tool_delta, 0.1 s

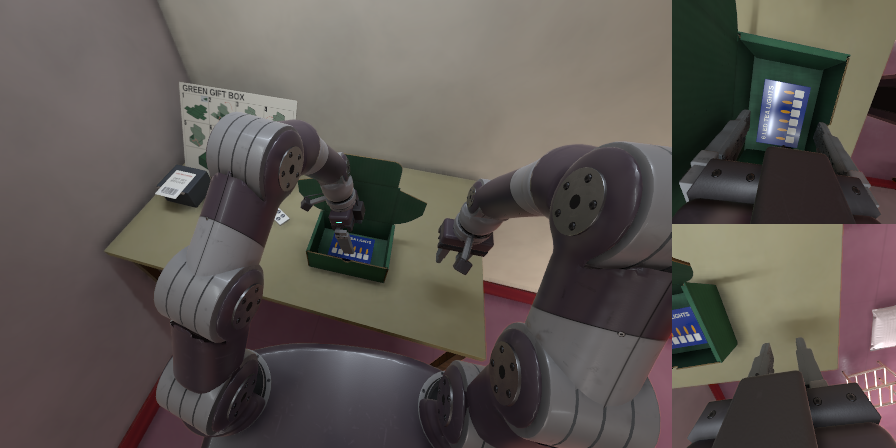R 268 572 333, 2 100 8, 97 0 -24, 34. L 44 611 429, 23 97 -6, -25 0 -97, 92. Base. Head 6 53. Camera 715, 0 80 60, 100 0 0

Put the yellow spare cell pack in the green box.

R500500500 L466508476502500485500 B500500500
